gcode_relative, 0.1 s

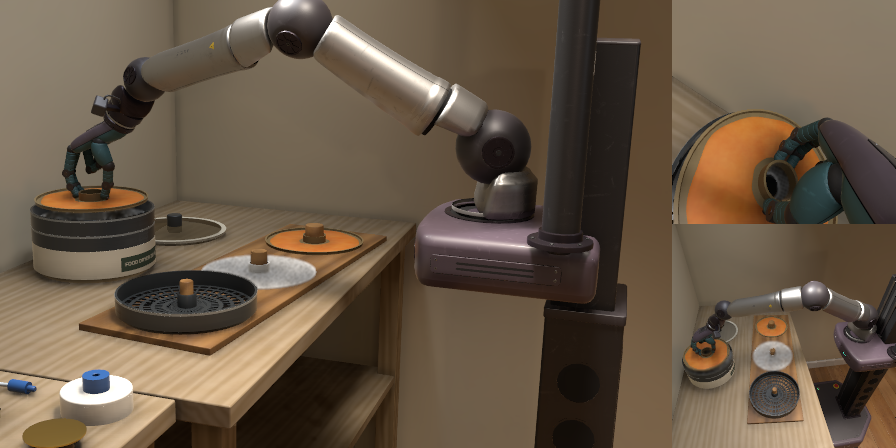R 787 -2 1006, 0 0 -100, 100 -4 0, 39, tips 15 18 124, 24 71 125, 6 73 125, -10 42 56, -22 42 51. Base. Camera -122 1390 1344, 29 -93 -24, -95 -31 2

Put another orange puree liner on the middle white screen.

G91 G1 X-0.1 Y-0.3 Z-1.6 A0.0 B0.0 C0.0 S24.4
